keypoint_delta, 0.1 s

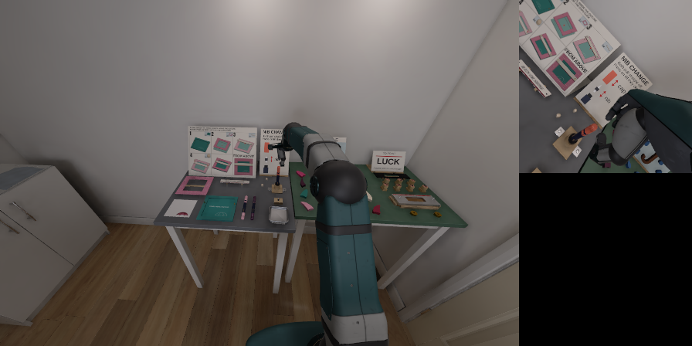R 104 476 720, 0 100 -1, -7 1 100, 17, tips 17 24 106, 17 68 107, 6 44 75. Camera 666, 0 60 80, 100 0 0

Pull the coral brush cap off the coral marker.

R498507516499501507500500498t500501500i500501500m500500499
